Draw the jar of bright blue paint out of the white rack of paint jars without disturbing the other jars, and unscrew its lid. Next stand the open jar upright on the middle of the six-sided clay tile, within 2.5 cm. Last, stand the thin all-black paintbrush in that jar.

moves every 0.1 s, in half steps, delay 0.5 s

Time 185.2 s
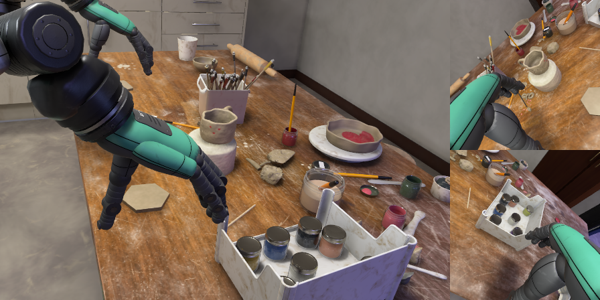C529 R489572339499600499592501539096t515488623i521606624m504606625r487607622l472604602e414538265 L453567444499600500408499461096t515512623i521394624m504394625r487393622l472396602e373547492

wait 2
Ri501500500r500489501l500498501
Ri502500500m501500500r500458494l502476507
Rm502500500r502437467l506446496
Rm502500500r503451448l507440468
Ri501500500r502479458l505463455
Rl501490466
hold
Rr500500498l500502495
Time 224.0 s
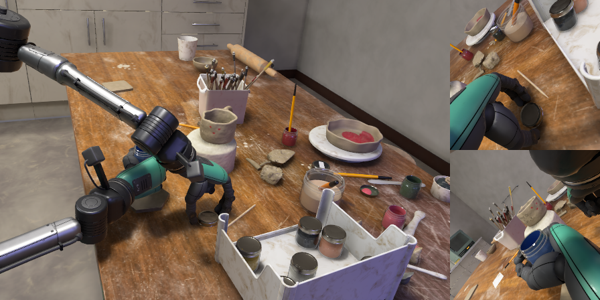C529 R466605431470506595595492531000t517541623i524549624m504546622r488547622l473549609e397598321 L503623405500600500417500444046t515485625i524423626m506424625r490459560l478460555e406550423

L500498500t500500499i500499500m500499500r500501501l500500502
L500480500t500502500i500498500m500498500r500501501l501500501
L500454500t500502500l501500501
L500426500
L500408500
L498396500
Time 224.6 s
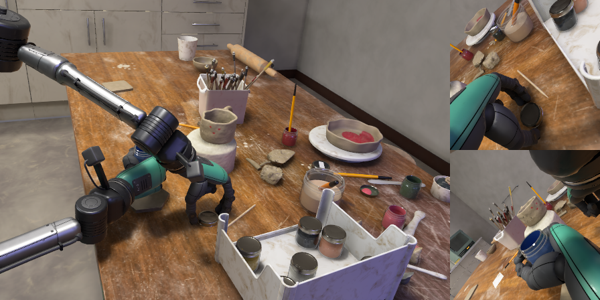C529 R466605431470506595595492531000t517541622i524549624m504546622r488547622l473549609e397598321 L503623405500600500417500444046t515484624i524423626m507423625r490459565l478460558e406550423

L496390502500502502500t500499500i500501500e507448541
L479404509500516502500m500501500
L455426517500532502500
L430450525500548500500
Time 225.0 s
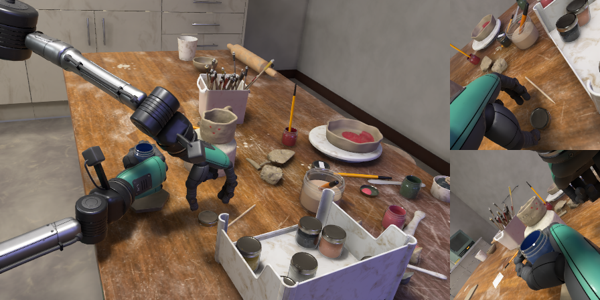C529 R466605431470506595595492531000t517541622i524549624m504546622r488547622l473549609e397598321 L503606405501600500417500444050t515486624i524421626m507421625r490460566l479461559e408545432

L413474532500560500500
L403494535500566502500e432500633
L403502535500568502500e425500617
L414506528500560502500
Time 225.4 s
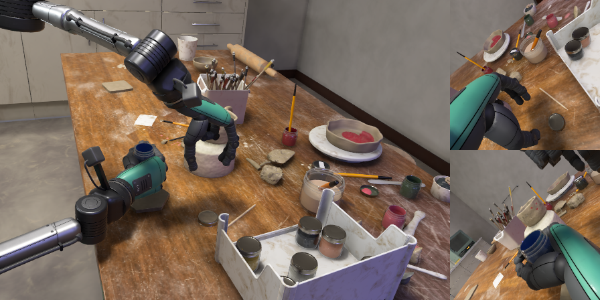C529 R466605431470505595595492531000t517541622i524549624m504546622r488547622l473549609e397598321 L497588408500600500409500458048t515485624i524422626m507422625r490460566l479460559e408537447

L434514521500546502500
L457526513500530502500
L481536507
L496536502500504502500
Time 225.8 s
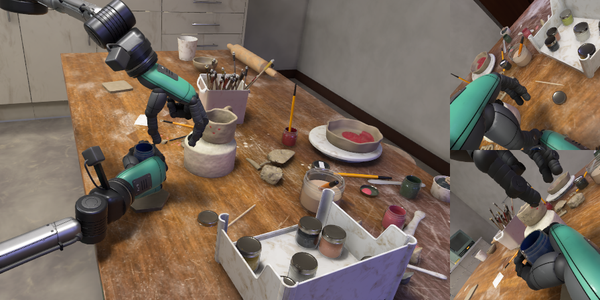C529 R466605431470506595595492531000t517541622i524549624m504546622r488547622l473549609e397598321 L478586415501600501400501503048t515485624i524422626m507422625r490460566l479460559e395536475

L500528500
L500516500t500495500i500505500m500505500
L498508500
Lt500495500i500506500m500505500
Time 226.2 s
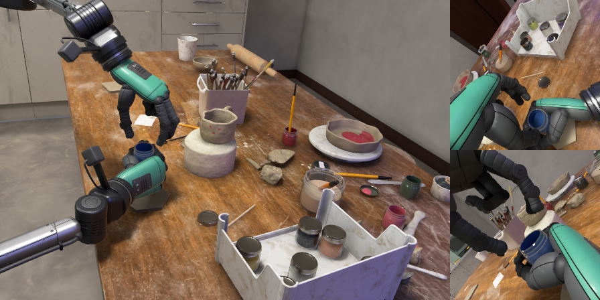C529 R466605431470506595595492531000t517541622i524549624m504546622r488547622l473549609e397598320 L470592418500600501402500520048t515485624i524422626m507422625r490460566l479460559e387539484

Lt500496500i500506500m500505500
Lt500496500i500507500m500505500
Lt500499500i500507499m500505500
Lt500501500i500508499m500505500
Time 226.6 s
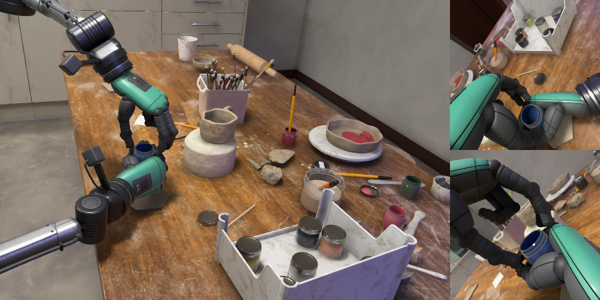C529 R466605431470505595595492531000t517541622i524549624m504546622r488547622l473549609e397598321 L471594418500600501402500521041t515481624i524424626m507426625r490460566l479460559e387541484

Lt500499500i500502500m500501500
Lt500494499i500502499m500502499
Lt501488498i499504499m499503498r500500497l500500498
Lt501486497i499506499m499506498
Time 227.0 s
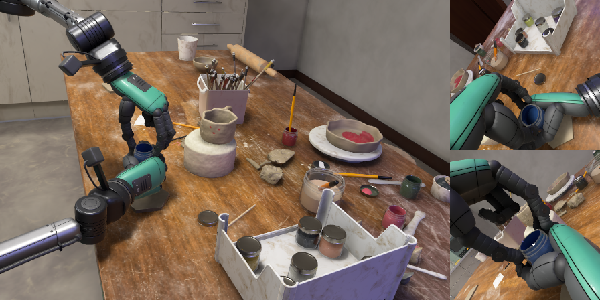C529 R466605431470505595595492530000t517541622i524549624m504546622r488547622l473549609e397598321 L470595418500600501402500521033t515478624i524430626m507431625r490460566l479460559e387541484

Lr500500497l501500497
L500500500i499508498m500507498r500500497
Lr500500497l501499498
Lr500500497l500500498
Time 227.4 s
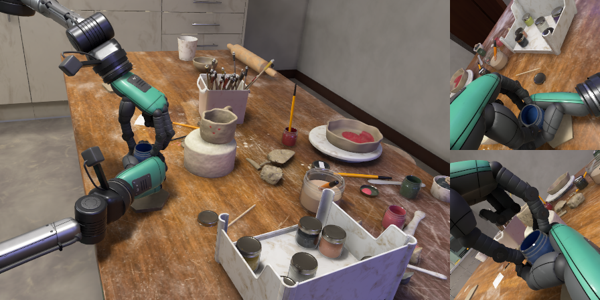C529 R466605431470505595595492530000t517541622i524549624m504546622r488547622l473549609e397598321 L470595418500600501402499521030t515477624i524431625m506432625r490460565l479460559e387541484

hold
Lm500506498r500499497l500500498
hold
hold
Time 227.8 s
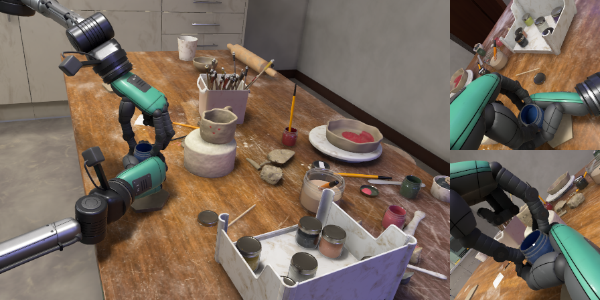C529 R466605431470505595595492530000t517541622i524549624m504546622r488547622l473549609e397598321 L470595418500600501402499521029t515477624i524432625m506433625r490460561l479460555e387541484

Rt503506498i497492496 Lr499499498l500499498
Rt500501500i500499500
Rt500499500i500501500m500501500r500501500l500501500
Rt500498500i500501500m500502500r500502500l500502500 Lr500498499l500499499
Rt500498500i500500499m500503500r500503500l500503500
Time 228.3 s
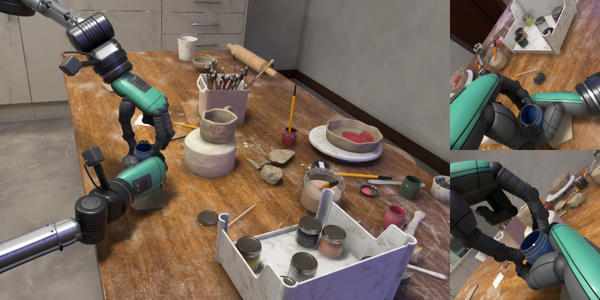C529 R466605431470505595595492530000t517541622i524549624m504546622r488547622l473549609e397598321 L470595418500600501402499521029t515477624i524432625m506433625r490459557l479460552e387541483

Ri500501499m500503500r500503500l500503500
Rt500491501i501511500m499513502r500508500l499509500
Rt499486501i500516500m500515502r500512500l500516500
Rt499485501i498514500m500514502
Ri497505501r500510500l500509500
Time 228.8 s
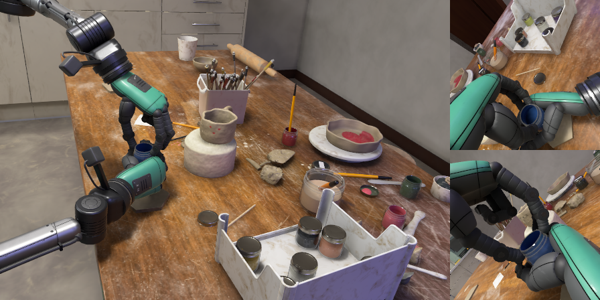C529 R466605431470505595595492530000t516537623i524552625m504547622r488549622l473550609e397598321 L470595418499600501402499521029t515477624i524432625m506433625r490457555l478458551e387541483

Rt500499501i497500501
Rt500504501
R500500498t500498500i499506500m500508500r500508500l500508500
R503500492t500491500i500512500m500513500r500512500l501511500
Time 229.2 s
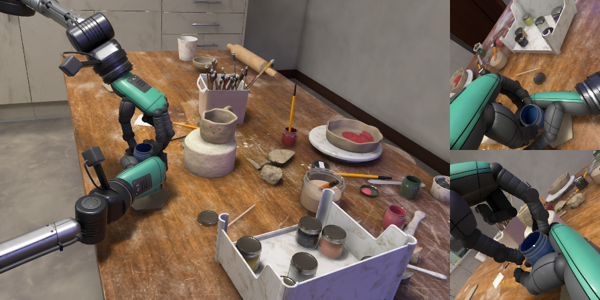C529 R466605431470505595595492531021t516527624i525564624m504561624r488559622l472563609e397598321 L470595418499600501402499521029t515477624i524432625m506433625r490457555l478458550e387541484

R503498488t500485500i500516500m500517500r500513500l500516500
R503498488t500483500i500517500m500517500r500515500l501514500
R503498488t500482500i500517500m500517500r500518500l500514498
R503498486t500482499i500517500m500517500r500517499l500512496
